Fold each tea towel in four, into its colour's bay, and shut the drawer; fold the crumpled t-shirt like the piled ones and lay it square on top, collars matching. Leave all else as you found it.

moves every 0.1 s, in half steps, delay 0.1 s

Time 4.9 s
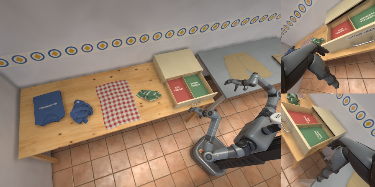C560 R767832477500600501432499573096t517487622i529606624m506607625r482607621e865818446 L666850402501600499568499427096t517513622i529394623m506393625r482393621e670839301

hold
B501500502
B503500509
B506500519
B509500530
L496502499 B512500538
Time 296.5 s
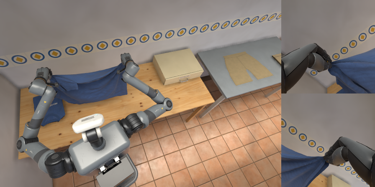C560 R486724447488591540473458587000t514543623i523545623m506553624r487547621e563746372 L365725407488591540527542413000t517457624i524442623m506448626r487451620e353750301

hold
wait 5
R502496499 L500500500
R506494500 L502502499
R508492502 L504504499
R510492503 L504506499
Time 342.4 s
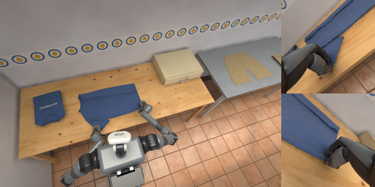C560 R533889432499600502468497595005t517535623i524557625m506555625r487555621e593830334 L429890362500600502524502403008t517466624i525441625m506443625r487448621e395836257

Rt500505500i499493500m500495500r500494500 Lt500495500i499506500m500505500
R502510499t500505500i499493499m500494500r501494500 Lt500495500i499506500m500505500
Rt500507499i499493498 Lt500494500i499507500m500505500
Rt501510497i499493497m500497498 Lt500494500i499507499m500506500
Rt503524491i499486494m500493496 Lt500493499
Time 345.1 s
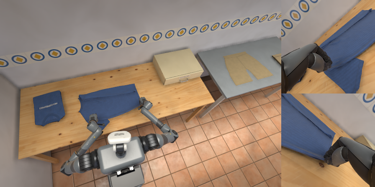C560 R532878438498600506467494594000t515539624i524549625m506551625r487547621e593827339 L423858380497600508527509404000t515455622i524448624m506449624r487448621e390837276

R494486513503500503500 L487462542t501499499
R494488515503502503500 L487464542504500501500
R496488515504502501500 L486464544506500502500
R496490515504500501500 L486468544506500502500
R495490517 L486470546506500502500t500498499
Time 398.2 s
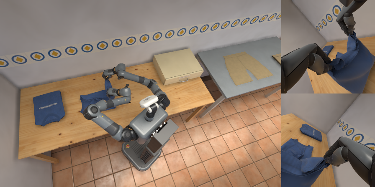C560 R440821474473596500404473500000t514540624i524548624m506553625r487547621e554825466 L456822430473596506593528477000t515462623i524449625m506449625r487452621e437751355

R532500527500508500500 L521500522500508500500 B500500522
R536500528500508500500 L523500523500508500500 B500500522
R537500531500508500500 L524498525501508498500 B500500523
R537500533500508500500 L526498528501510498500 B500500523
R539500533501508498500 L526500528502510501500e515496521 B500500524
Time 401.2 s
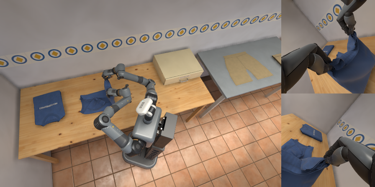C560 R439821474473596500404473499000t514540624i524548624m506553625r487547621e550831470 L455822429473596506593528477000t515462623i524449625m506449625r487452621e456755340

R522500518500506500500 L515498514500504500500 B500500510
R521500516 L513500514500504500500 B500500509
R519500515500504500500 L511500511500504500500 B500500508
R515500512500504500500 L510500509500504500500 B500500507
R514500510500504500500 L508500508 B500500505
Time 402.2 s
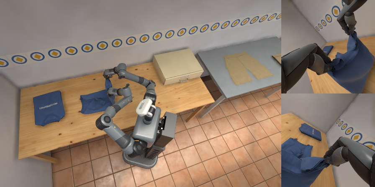C560 R442821476472596500404472501000t514540624i524548624m506553625r487547621e551833468 L457822431473596506593527476000t515462623i524449625m506449625r487452621e459756340

hold
R500500500
hold
hold
hold
hold
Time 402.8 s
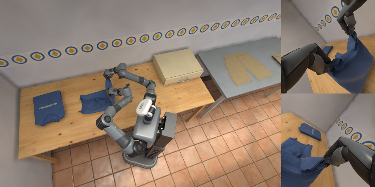C560 R442821476472596500404472502000t514540624i524548624m506553625r487547621e552833468 L458822431473596506593527475000t515462623i524449625m506449625r487452621e460755341

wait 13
R498500499 L498500499
R487506494 L486506496
R473512491499500502500 L472512490501498502500
R458520487499498504500 L454520486501494502500
R448526484501498504500 L443524483501494504500
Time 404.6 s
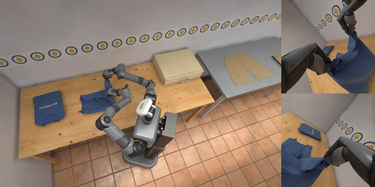C560 R438823475472596500404472501000t514540624i524548624m506553625r487547621e550833468 L454824430472596507593528476000t515462623i524449625m506449625r487452621e459756340

R444530483501498504500 L441530482501494504500
R445530481501498504500 L443530483501494504500e487510486
R447532482501498504500 L444532483501494502500e489510489
R448534484499498504500 L444532483501494502500
R448534484499498504500 L446534484501494504500
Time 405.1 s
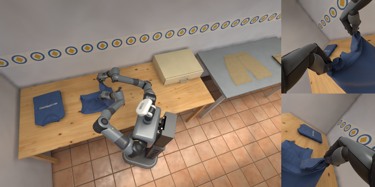C560 R424831471469595500405469499000t514540624i524548624m506553625r487547621e542835467 L438832426469595506593531482000t515462623i524449625m506449625r487452621e455760336

R449536482500498506500 L448536484503494505500
R451538483500498506500 L450538485503494505500
R452538485501498504500 L450538485501494504500
R452538485501498504500 L452540485501494504500e494520500
R452542485499498504500 L452544485501494504500
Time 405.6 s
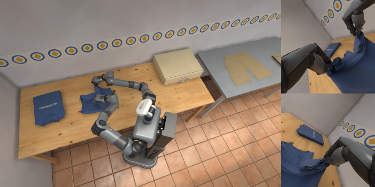C560 R410841467465594499406465497000t514540624i524548624m506553625r487547621e533838464 L424842422465594505593535488000t515462623i524449625m506449625r487452621e451766334

R454546486498498506500 L454544486501494504500
R454546486 L456546486501494504500
R456548486501498504500 L456548486501494504500
R456548486501498504500 L456550486499494504500e498530508
R458552487500498506500 L460550487499494504500
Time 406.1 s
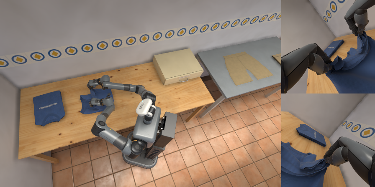C560 R397854463462592498408462495000t514540624i524548624m506553625r487547621e524842459 L411855418462592503592539493000t515462623i524449625m506449625r487452621e449774335

R460552487 L461550490501494504500
R462552488499498504500 L463554490501496504500
R464552488499498504500 L461552490501496504500
R466554489501496504500e487502488 L464554488501496504500e497562497
R468556489501496504500e474504481 L468554489501496504500e499564496
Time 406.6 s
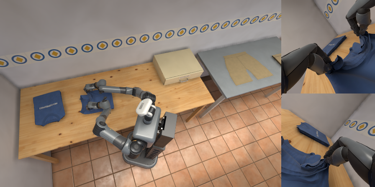C560 R386868460459591497409458494000t514540624i524548624m506553625r487547621e517844453 L401869415458591501591542497000t515462623i524449625m506449625r487452621e449785337

R473546493499498504500e475506477 L475548491e501556496
R481534493499498504500 L481534495e500548492
R492518498 L491518495499500502500
hold
L500498500501500502500
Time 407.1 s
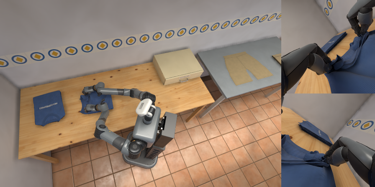C560 R381878459456590496411456491000t514540624i524548624m506553625r487547621e511845449 L395879414457590500590543498000t515462623i524449625m506449625r487452621e449799336

hold
hold
hold
hold
hold
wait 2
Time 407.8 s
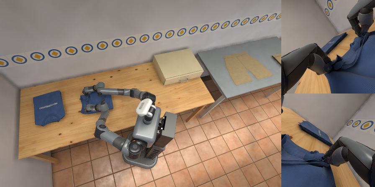C560 R381878459456590496411456492000t514540624i524548624m506553625r487547621e511845449 L395879414456590501590544499000t515462623i524449625m506449625r487452621e449799336

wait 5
R498502499502500494500 L498502499500498494500
R496504499501498490500 L496506499499496489500
R492508498502498484500 L492508498500494485500
R490510497503498480500 L492510498501494482500
R490510497503496480500 L491510495502494478500
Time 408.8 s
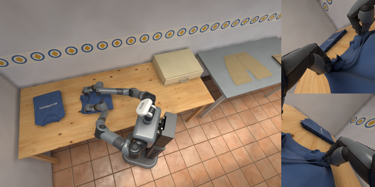C560 R380879459464593497407464490000t514540624i524548624m506553625r487547621e508843450 L395880413464593499593536502000t515462623i524449625m506449625r487452621e449799336

R492510498501496480500 L491512495501494480500
R494508498503498482500 L492508498500496484500
R494506498502498486500 L496506499499498487500
L496502499500498492500
hold
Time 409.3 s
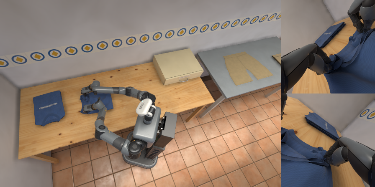C560 R379881458479598497403479487000t514540624i524548624m506553625r487547621e500837449 L393883413479598498598521506000t515462623i524449625m506449625r487452621e449801335

hold
hold
Rt508534483i499482491m500490495r500502500 Lt506469485i498521489m500509494r500499500
Rt505517492i500497497m500500498r499508500 Lt504485494i499507497m500499498r499492500
Rt503493499i502516502m500512500r498518501 Lt502507500i501489500m500485500r498482501
Rt503482500i502522500m500512499r498520501 Lt502516501i502482500m500481500r498480501
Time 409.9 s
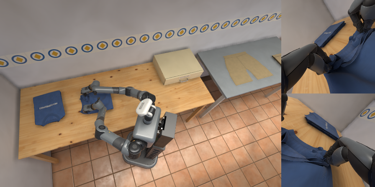C560 R379882458480598497403479487000t514541623i524549624m506555624r487552621e500837449 L393883413480598499598520506000t515461622i524447625m506446625r487448621e449801335

Rt504479500i502522500m500516500r499513500 Lt502519502i502481500m500483500r499487500
Ri501513499m500510500r499509499 Lt501514501i501486499m500491500r499492499
Rt501493500i500504500m500505501 Lt500505500i500495499m500498500
Rt500497500
Rr500501500 Li500501500
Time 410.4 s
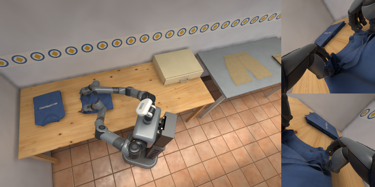C560 R379882458479598497403479487034t517521623i526572624m506572624r485571621e500837449 L393883413480598499598520506033t517478623i526428624m506428625r485430621e449801335

Rt499499501 Lr500499500
Rr500499500
Rt500505500i500498500m500498500r501494500
Rt501510498i500495499m500497499
Rt501510498m500496499
Rt500498500i500502500m500501500r500504500
R498496499 L498496499
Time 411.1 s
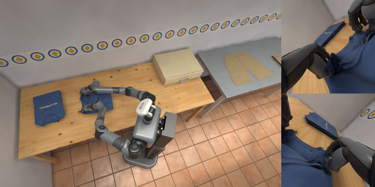C560 R379882458480598497403479487023t518528622i525567624m506568624r486566621e500837449 L393883413480598499598520506032t517478623i526429624m506429625r485429621e449801335

R494482498501500496500 L495482497501498498500
R492466498502498494500 L491466495499496496500e495474497
R492452498502496492500m500501500 L489452495500496492500e491466494
R494444498503496490500 L492442498501496490500e491462494
R498440499503496488500 L496440499501494488500
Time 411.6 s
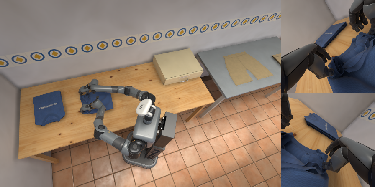C560 R378875458483599498402483486031t517523623i526571624m506571625r485571621e497834450 L392876412483599498598517508033t517478623i526429624m506429625r485429621e448796334

R504442501502496486500 L504442501502494486500
R509444505502496484500 L508444500502494484500
R516444508503496482500 L515446504502496484500
R525446509505496483500 L522446504502494484500
R528450510504498485500 L528450505502494484500
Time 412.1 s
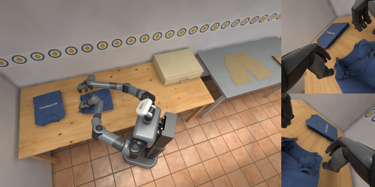C560 R380860459497600499402497482032t517523623i526571624m506571625r485571621e492825452 L393861413496600500599504513033t517478623i526429624m506429625r485429621e446788331

R528460510502498486500 L525460507502496486500
R521472508501498490500 L519474505501498490500e502482501
L510488503e502488501
R502498501501500498500 Le501494502
hold
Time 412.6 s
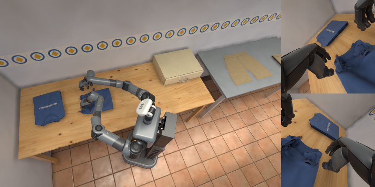C560 R386851461507600501402507480032t517523623i526571624m506571625r485571621e492821455 L399852414506600501598494516033t517478623i526429624m506429625r485429621e446783331

hold
R501506496499500504500t500495500i500505500m500505500r500505500 L501506504501504504500t500505500i500495500m500495500r500495500
R503514495497500510500t500489500i501511500m500511500r499511500 L503512513500508508500t500510500i501489500m500489500r499490500
R506522493496500515500t500486500i501513500m500513500r499513500 L503522519498512514500t500513500i501487500m500487500r499487500
R506526493495498519500 L502528523499516518500
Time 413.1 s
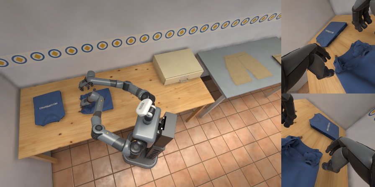C560 R386852460504600501402504480040t517519623i526576624m506576625r485576621e494823455 L399853415504600501599496513041t517482623i526425624m506424625r485424621e446783331

R506532493495498519500 L501534521501518521500
R506536493497500520500 L500536516501518521500
R503540495497500520500 L499538512501518521500
R503542495495498519500 L502540509501516519500
R503544497495498517500 L502544507500514516500e505516505
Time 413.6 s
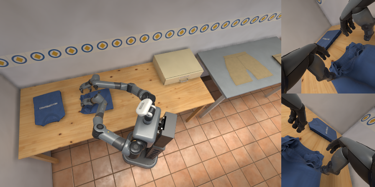C560 R387861459486599497403486480060t517508623i527585624m506585624r484585621e504833456 L398862420485599501599515497059t517491623i527416624m506415625r484415621e447788333

R502546499496500514500 L501546502499512512500
R498550499 L496548499500506508500
R493552496 L493552496501502502500
R491544495 L488546497
R492534498 L490534497
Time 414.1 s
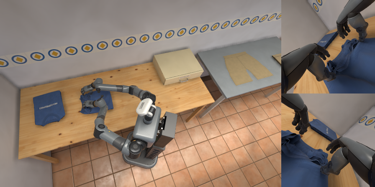C560 R386874458477597495405476479060t517508623i527585624m506585624r484585621e508838453 L398875421476597503596524489060t517491623i527415624m506415625r484415621e448795335

R496518499 L498518499
hold
hold
hold
hold
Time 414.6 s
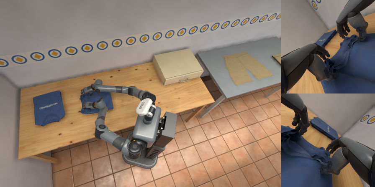C560 R385879458477597495405476479060t517508623i527585624m506585624r484585621e506839452 L397880421476597503597524489060t517491623i527415624m506415625r484415621e449799336

hold
R494500500 L493500496
R487498501 L488498491500498500500
R480498499 L481498487500494500500
R473498499 L477498486499494502500
R471498501499502502500t500501501 L476498483499494502500
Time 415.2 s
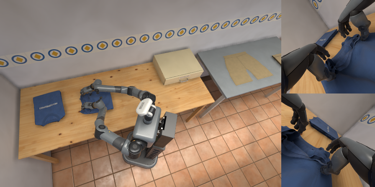C560 R382879458477597495405476479060t517508623i527585624m506585624r484585621e504837451 L394879419476597503597524491060t517491623i527415624m506415625r484415621e449799335

R471496501 L476496483500494500500e497494497
R473496501500502500500 L476496483500492500500
R473496501500502500500 L477494484500492500500
R473494501500504500500 L477496484500492500500
R473496501 L478496482500492500500
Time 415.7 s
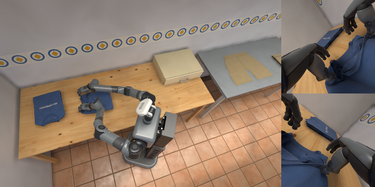C560 R375878458476597495405476481060t517508624i527585624m506585624r484585621e496834448 L388879415476597501597524497060t517491623i527415624m506415625r484415621e448799334

R473494501502502501500t500500499 L480496482500492500500
R473494501502502501500 L478494482500490500500
R479494501 L481494485500492500500
R485496500500502500500 L489494489500496500500
R494498500 L493496494
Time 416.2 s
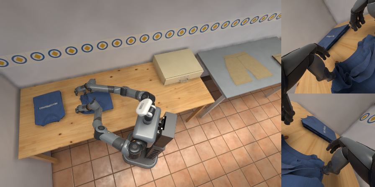C560 R368877458476597496405476483060t517509623i527585624m506585624r484585621e488828444 L382877410476597499597524505060t517491623i527415624m506415625r484415621e448799333

hold
L500500500
R499500502
L501500498500498500500
hold
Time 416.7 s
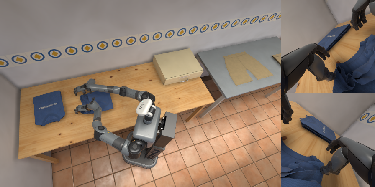C560 R367876459476597496404476484060t517508623i527585624m506585624r484585621e486827443 L381877409476597499597524505060t517491623i527415624m506415625r484415621e448799333

hold
hold
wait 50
R500484506501502498500t500503500i500498500m500498500r500498500 L495484503499500502500i500499500m500499500
R502470515501504496500t500506500i499494500m500495500r500495500 L490468506t500506500i501494500m500494500r499494500
R506456524502504494500 L490456508499500504500t500512500i501488500m500488500r499488500e499476502
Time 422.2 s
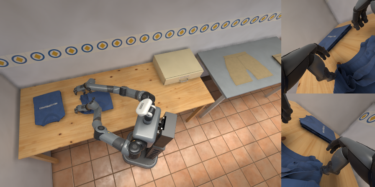C560 R367874460477597496404477484058t517510623i527584624m506584625r484584621e486827443 L380875410475597498597525506060t517492623i527415624m506415625r484415621e448799333

R511452528502504492500t500505500i500495500m500495500r500495500 L493456511499502504500t500512500i501489500m500489500e498476506
R514454526500504492500t500504500i500498500m500499500r501494500 L497468518499502504500e505484512
R518464526501504490500t500513499i499493500m500497500r500498500 L506484522501500504500
R522472525501504490500t500501500i500499500m500499500 L529496532500500506500m500499500r500499500
R531476523502504492500t500508499i500494499m500496499 L549504542500500506500
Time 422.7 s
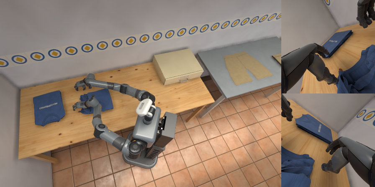C560 R371863467484599498402484488040t517520623i526576624m506578625r485577621e487823448 L380867414471596498596529506085t516504623i528403625m506403625r483403621e449795336

R534480521502502492500t500495501i500503500m500499500 L562506546498500506500
R532482519500502492500 L565508544498500506500
R523488514500502492500t500494501m500501501 L551510534500500506500
R514494508500502492500m500501500 L532516521501500504500
L514532508e512534507
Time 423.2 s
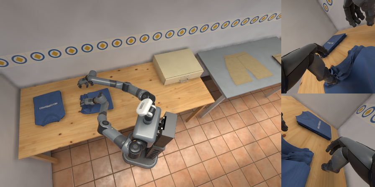C560 R379859472492600499401491490044t517517624i526578624m506577625r485578621e492823453 L394869425466594498594534505085t516504623i528403625m506403625r483403621e454798343

R500498500 L502548501e515552504
L497552497e517554505
L494542498e517542505
L496524499
hold
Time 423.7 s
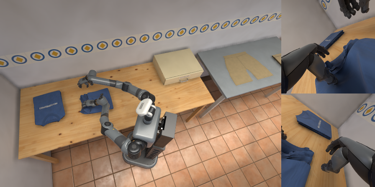C560 R379859472493600499401493491045t517516624i526578624m506578624r485578621e492822453 L394880425466594498594534505085t517504623i528403625m506403625r483403621e458809345

L501500498
hold
hold
hold
L495500497
L488500491500498500500
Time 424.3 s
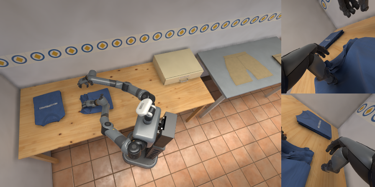C560 R379859472493600499401493491045t517516624i526578624m506578624r485578621e492822453 L394880425466594498594534505085t517504623i528403625m506403625r483403621e458810345

L484502483500496500500
L480502480500494500500
L479500478
L481498478500496500500
L481498476500494500500
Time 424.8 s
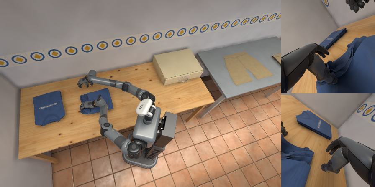C560 R379859472493600499401493491045t517516624i526578624m506578624r485578621e492822453 L389881420466594497594534509085t517504623i528403625m506403625r483403621e457810343

L481496476500494500500
L481494476500494500500
L481492476500494500500
L483492479500494500500
L481492476500494500500
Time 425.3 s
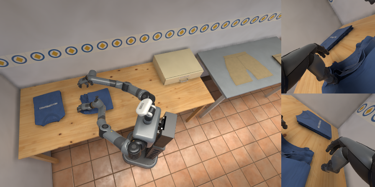C560 R379859472493600499401493491045t517516624i526578624m506578624r485578621e492822453 L384879414466594495593534514085t517505623i528403625m506403625r483403621e455809340

L481494476500494500500e490488491
L483494477
L486492482500496500500
L490494485500496500500
hold
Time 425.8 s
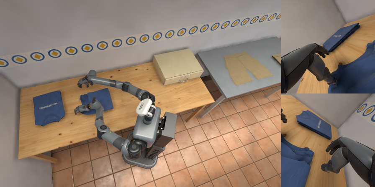C560 R379859472493600499401493491045t517516624i526578624m506578624r485578621e492823453 L380878408467594494592534518085t517505623i528403625m506403625r483403621e452807337

hold
hold
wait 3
R500502492t500501500i500499500m500499500r500499500 L492490492501500498500t500495500i500505500m500504500r500503500
R498504485500498500500 L485480486501498496500t500490500i499510500m500509500r501509500
R495508478502494499500 L488468491503498488500t500488500i499513500m500512500r501511500
